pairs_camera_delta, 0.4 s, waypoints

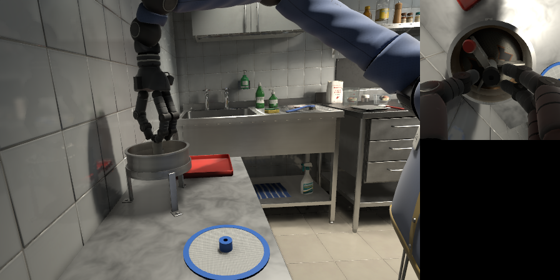R -150 -19 707, 5 97 22, 80 10 -60, 36, tips 0 -29 176, 15 29 178, -15 29 178. Camera 1147, -5 -97 -22

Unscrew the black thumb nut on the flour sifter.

position x=+2 y=+0 z=+0 rotation rx=+2.3 ry=+44.9 rz=+9.8 grip=-1 thumb thumb_x=+0 thumb_y=+0 thumb_z=+0 index index_x=+0 index_y=-1 index_z=+0 middle middle_x=+0 middle_y=+0 middle_z=+0
